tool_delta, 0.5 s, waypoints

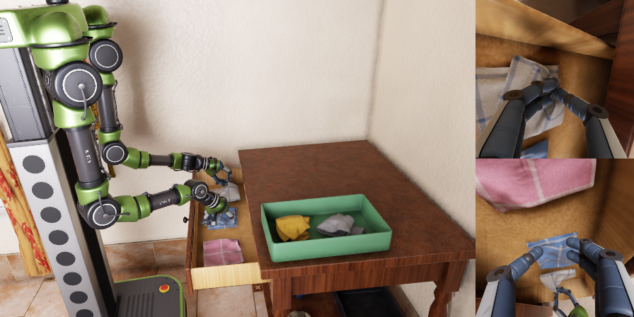R -123 859 1203, -3 90 43, -100 -5 4, 36, tips 0 -27 146, 12 26 146, -12 26 146. L -96 862 1537, 53 82 23, 83 -55 3, 0, tips 0 7 143, 12 -7 145, -12 -7 145. Base. Camera 1542, -2 43 90, 100 5 0

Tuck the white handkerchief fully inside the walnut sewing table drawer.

R500500500500500500501t500500500i500500500m500500500 L501503504490500499500t500495498i500505499m500505498
